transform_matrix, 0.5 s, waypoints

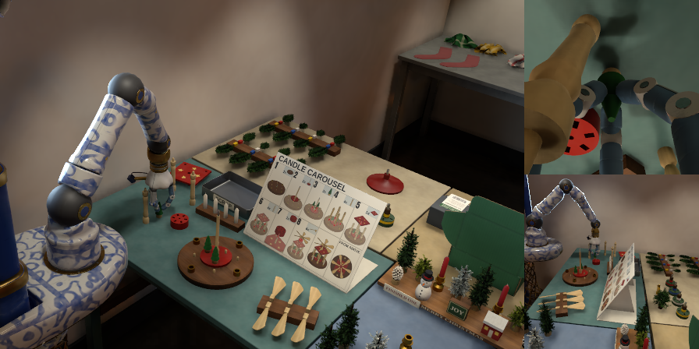R 482 121 790, 0 0 -100, 93 36 0, 10, tips 0 -13 146, 11 6 146, -11 6 147. Base. Camera -661 -1124 1937, 70 50 -51, 62 -78 9
matrix: -0.357 0.934 0.001 0.482 0.934 0.357 -0.001 0.121 -0.001 0.000 -1.000 0.790; gripper: 0.010; thumb: 0.000 -0.013 0.146; index: 0.011 0.006 0.146; middle: -0.011 0.006 0.147
base: 0.000 0.000 0.000

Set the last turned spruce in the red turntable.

matrix: -0.169 0.985 -0.025 0.486 0.986 0.169 0.008 0.074 0.012 -0.023 -1.000 0.833; gripper: 0.000; thumb: 0.000 -0.001 0.140; index: -0.004 -0.002 0.137; middle: 0.005 -0.003 0.137
